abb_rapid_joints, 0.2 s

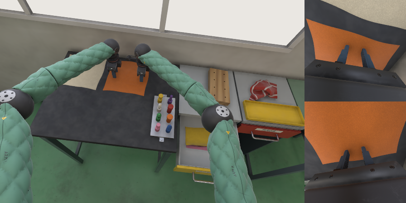R joints 83 4 -89 50 -96 85 -44, 990 98 867, 0 0 -100, 100 0 0, 38. L joints 86 32 -97 64 91 -81 -57, 996 268 866, -1 0 -100, 100 1 -1, 38. Torso joints 654. Base. Camera 318 33 1709, 51 -2 -86, 9 -99 7
T_ROB_R: MoveAbsJ [82.5,3.6,-89.4,49.9,-96.2,84.7,-43.6], vmax, fine, tool0;
T_ROB_R: g_MoveTo 37.9;
T_ROB_L: MoveAbsJ [86.4,31.8,-97.2,64.1,90.7,-80.5,-57.3], vmax, fine, tool0;
T_ROB_L: g_MoveTo 38.0;
Set_torso [653.9];
Set_base [0.0,0.0,0.0];

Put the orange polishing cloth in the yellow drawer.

T_ROB_R: MoveAbsJ [82.4,3.5,-89.5,49.6,-96.2,84.6,-43.8], vmax, fine, tool0;
T_ROB_L: MoveAbsJ [86.3,31.8,-97.2,64.1,90.7,-80.5,-57.2], vmax, fine, tool0;
